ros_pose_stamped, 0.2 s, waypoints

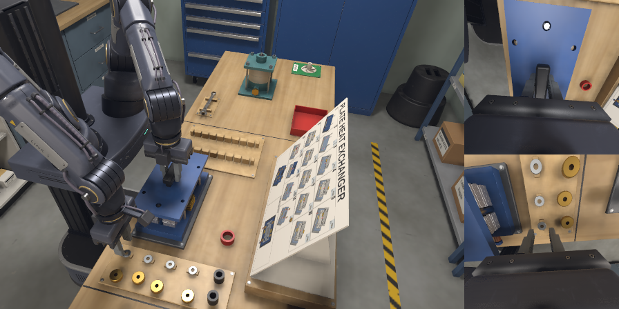R 336 -394 63, 0 1 -100, 0 -100 -1, 30. L 391 -203 126, 0 0 -100, 100 0 0, 24. Base. Camera 668 -753 756, -15 72 -67, 97 24 4
right_pose: {position: {x: 0.3364, y: -0.3937, z: 0.0625}, orientation: {x: -1.000, y: 0.001, z: 0.001, w: 0.003}}
right_gripper: {position: 0.0303}
left_pose: {position: {x: 0.3910, y: -0.2030, z: 0.1259}, orientation: {x: 0.706, y: 0.708, z: 0.000, w: 0.002}}
left_gripper: {position: 0.0239}
base: {forward: 0.0000, left: 0.0000, turn_left: 0.000}

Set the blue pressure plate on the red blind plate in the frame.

right_pose: {position: {x: 0.3363, y: -0.3937, z: 0.0626}, orientation: {x: -1.000, y: -0.005, z: 0.000, w: 0.002}}
left_pose: {position: {x: 0.3914, y: -0.2030, z: 0.1185}, orientation: {x: 0.708, y: 0.707, z: -0.001, w: -0.001}}
left_gripper: {position: 0.0000}
base: {forward: 0.0006, left: 0.0006, turn_left: -0.001}
